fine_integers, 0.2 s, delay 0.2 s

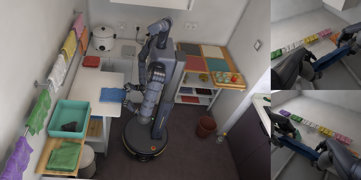R 298 -69 -11, 86 42 -31, 28 14 95, 17, tips 16 24 123, 16 69 124, 7 44 72, -10 41 64, -21 39 58. L 296 67 -12, 87 -39 -31, -29 13 -95, 29, tips 15 -16 125, 15 -77 125, 6 -43 74, -10 -40 66, -21 -39 59. Base. Camera 257 1202 1370, -4 -69 -73, -99 -4 9
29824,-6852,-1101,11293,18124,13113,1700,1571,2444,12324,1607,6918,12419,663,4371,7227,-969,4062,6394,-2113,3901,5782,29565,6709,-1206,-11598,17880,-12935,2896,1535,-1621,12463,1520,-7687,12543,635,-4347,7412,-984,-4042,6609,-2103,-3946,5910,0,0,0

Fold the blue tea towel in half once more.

28389,-6890,304,11333,18190,13061,1035,1583,2762,12329,1602,6383,12424,669,4366,6750,-964,4058,5952,-2033,3988,5391,28196,6810,229,-11632,17934,-12878,2911,1561,-1601,12462,1523,-7714,12540,632,-4329,7398,-988,-4046,6626,-2139,-3962,5856,1,0,1
